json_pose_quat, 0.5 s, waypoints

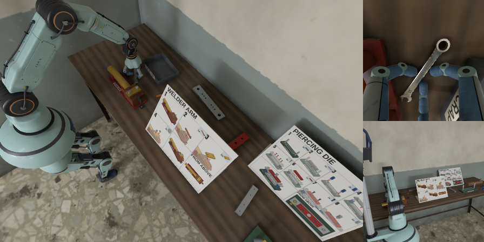R 516 71 -1, 1 -1 -100, 91 -41 2, 29, tips 0 -23 132, 20 11 132, -20 11 132. Base. Camera 213 -737 930, 32 36 -88, 81 -59 6
{"arm": {"position": [0.516, 0.071, -0.001], "rotation": [0.007, 0.841, 0.541, 0.004], "gripper": 0.029, "thumb": [0.000, -0.023, 0.132], "index": [0.020, 0.011, 0.132], "middle": [-0.020, 0.011, 0.132]}, "base": [0.000, 0.000, 0.000]}

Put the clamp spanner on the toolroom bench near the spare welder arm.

{"arm": {"position": [0.516, 0.071, -0.002], "rotation": [0.008, 0.841, 0.541, 0.003], "gripper": 0.019, "thumb": [0.000, -0.017, 0.132], "index": [0.015, 0.008, 0.132], "middle": [-0.014, 0.008, 0.133]}}
